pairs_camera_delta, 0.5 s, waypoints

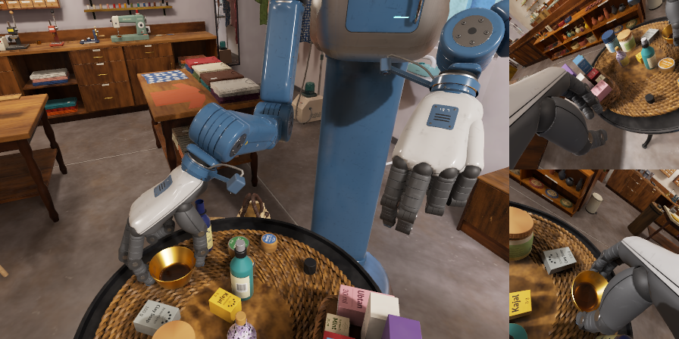R -160 185 615, 4 89 46, -94 19 -27, 72, tips 21 16 176, 33 109 178, 9 110 178, -14 61 79, -31 59 72. L 247 69 534, 2 86 51, 53 -44 72, 32, tips 21 -40 177, 34 -93 178, 9 -93 177, -14 -57 94, -30 -55 84. Camera 1536, -2 -86 -51

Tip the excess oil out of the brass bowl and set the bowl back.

R: position x=+0 y=+0 z=+0 grip=-15 thumb thumb_x=+2 thumb_y=+15 thumb_z=-1 index index_x=+0 index_y=-9 index_z=-1 middle middle_x=+0 middle_y=-8 middle_z=-2 ring ring_x=+0 ring_y=+0 ring_z=+0 little little_x=+1 little_y=+0 little_z=+1 | L: position x=+0 y=+0 z=+0 grip=+1 thumb thumb_x=+0 thumb_y=+0 thumb_z=+0 index index_x=+0 index_y=+0 index_z=+0 middle middle_x=+0 middle_y=+0 middle_z=+0 ring ring_x=+0 ring_y=+0 ring_z=-1 little little_x=+0 little_y=+0 little_z=+0
